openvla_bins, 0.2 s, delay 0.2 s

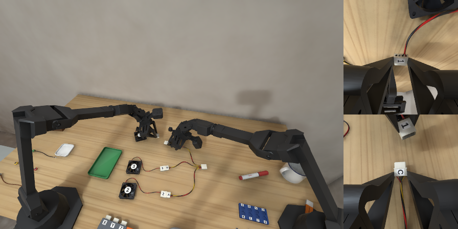R -10 146 804, -50 52 69, 30 -64 70, 22. L -82 104 812, 49 62 61, -5 -68 73, 23. Camera 674, 0 -74 -68

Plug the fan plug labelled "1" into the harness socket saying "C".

128 128 128 128 128 128 69 131 133 128 128 145 143 71
